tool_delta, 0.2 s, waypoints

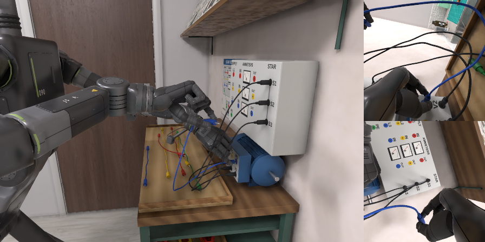R 63 142 502, 78 57 -25, 60 -57 56, 2, tips 16 34 124, 16 57 126, 7 45 63, -10 43 56, -22 42 51. L 143 323 656, 68 72 -11, -11 26 96, 2, tips 15 -34 125, 16 -58 127, 6 -43 74, -10 -40 66, -22 -39 59. Base. Camera 418, 0 28 96, 100 1 0

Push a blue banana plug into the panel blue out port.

R500500500500500500498t502511497i501489496m500500500r499500501l500500500 L500501501500500500498t504472487i505530484m500500497r500499497l501499498 B500500500
